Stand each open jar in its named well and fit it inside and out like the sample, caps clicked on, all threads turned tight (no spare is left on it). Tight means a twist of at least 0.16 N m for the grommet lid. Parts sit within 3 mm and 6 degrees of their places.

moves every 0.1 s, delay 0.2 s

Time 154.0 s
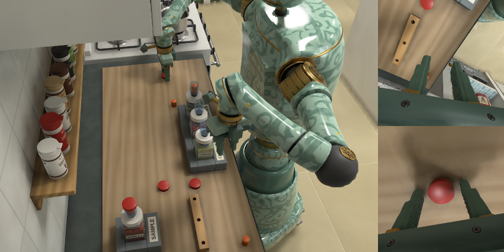C545 R472755577500600500473500596056e507676636 L526700424500600500589500546032e583663381

R500499500500500500464
hold
hold
hold
R501497499
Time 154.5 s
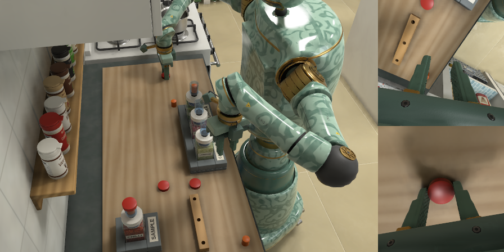C545 R472755577500600500473500596037e507676636 L526700424500600500589500546032e583663381

R503485495500498500500
R505471489500496500500e497485498
R510464479501492500500
R514462470501489500500
R516463465500487500500
R516464463500486499500
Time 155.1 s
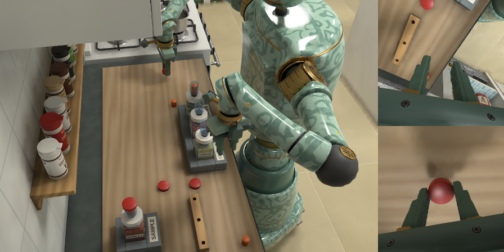C545 R474745572499600500467500594037e506671635 L526700424500600500589500546032e583662381

R517467463500486499500
R517468462500486500500
R518469460500485500500
R518470460500485499500
R518471459499485499500
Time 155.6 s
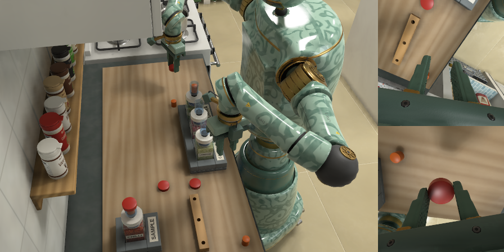C545 R483726553499600501445499583037e496663623 L526700424500600500589500546032e583663381

R518471459499485500500
R518472458500485500500
R518474457500484500500
R519477456500484500500
R519482457499484500500
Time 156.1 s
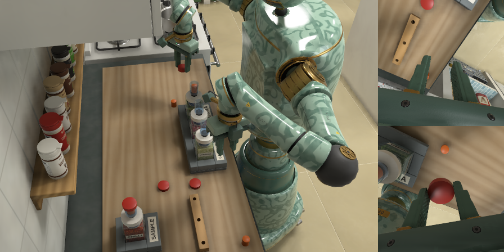C545 R493710531499600501424499564037e487653603 L526700424500600500589500546032e583663381

R517491463499486500500
R512502472499490499500
R506506484499494499500
R502506495
R501504500
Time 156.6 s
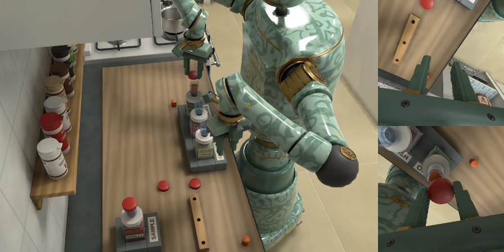C545 R503703510500600500409499542037e485647580 L526700424500600500589500546032e583663381

hold
hold
hold
R500505501
R500510500
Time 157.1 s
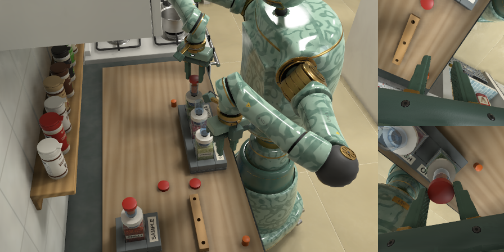C545 R503705509500600500409500540037e484648579 L526700424500600500589500546032e583663381

R500510500
R500507500
R500505500
R500504500
hold
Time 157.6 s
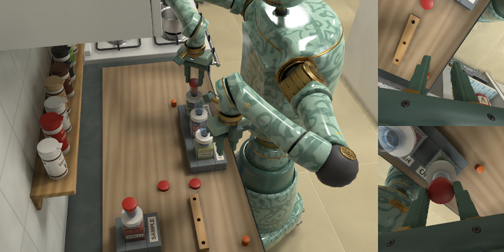C545 R503709509500600500409500541037e484650579 L526700424500600500589500546032e583663381

hold
R501500501
hold
hold
hold
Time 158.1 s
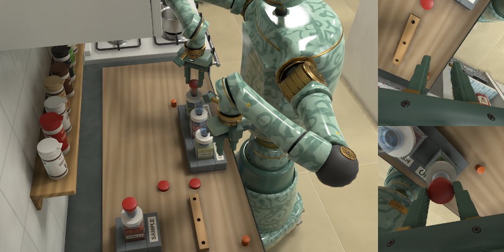C545 R503710509500600500409500540037e483651579 L526700424500600500589500546032e583663381

hold
R500503500
R501506500
R501508501
R500510501
R500510501 L500500500
R501509501501500500500
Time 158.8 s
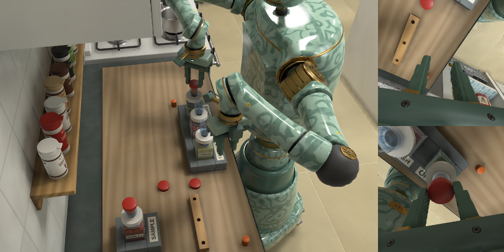C545 R503711509500600499409500541037e483651579 L526700424500600500589500546032e583662381

R501507501
R501504501
R501503501
hold
hold
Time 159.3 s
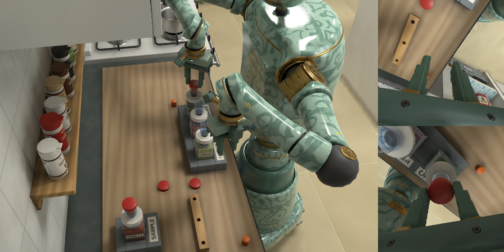C545 R503711509499600500409500541037e483651579 L526700424500600500589500546032e583663381

R500500500500500500500
hold
hold
hold
R501500500500500500515
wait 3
R500495501
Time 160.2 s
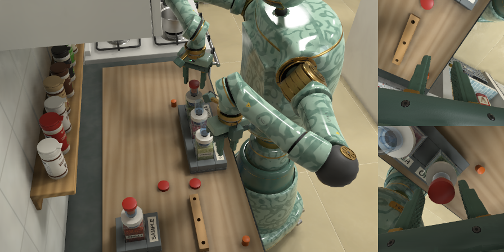C545 R503711509500600500409500541052e483651578 L526700424500600500589500546032e583663381

R500483502
R495476507500499500500
R483481519501497500500
R473493530501496500500
R470508534500495500500
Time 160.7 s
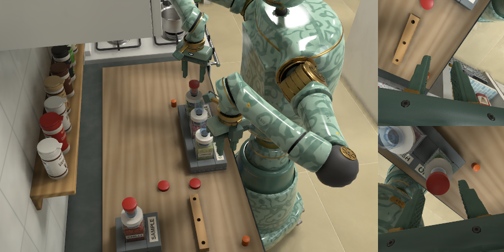C545 R501704511500600500408500539052e484648580 L526700424500600500589500546032e583663381

R472520531500495500500
R476530526500496500500
R482538521
R487543515500498501500
R491545510
